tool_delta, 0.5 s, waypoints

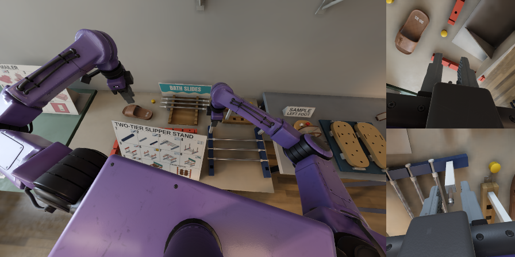R 108 588 341, 0 100 1, 3 -1 100, 31. L -266 426 364, 0 100 0, 22 0 -98, 26. Base. Head 17 63. Camera 748, 0 89 45, 100 0 0

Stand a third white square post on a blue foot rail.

R444552425501500502500 L500500500500500500500 B500500500 E499500
